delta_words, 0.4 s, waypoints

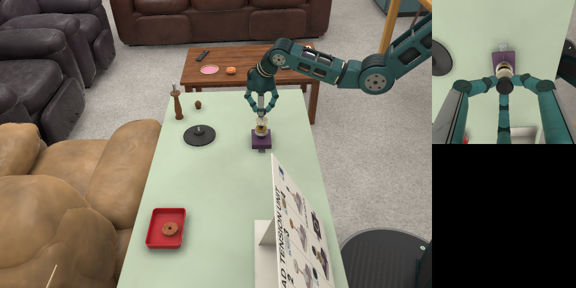R 104 709 997, 1 100 0, 80 -1 -60, 26, tips 0 -21 152, 20 12 152, -18 10 151. Base. Camera 844, -5 65 76, 100 7 0

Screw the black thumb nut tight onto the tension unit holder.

R down 5 near 3 close 15t500507497i490494496m509495496 B500500500
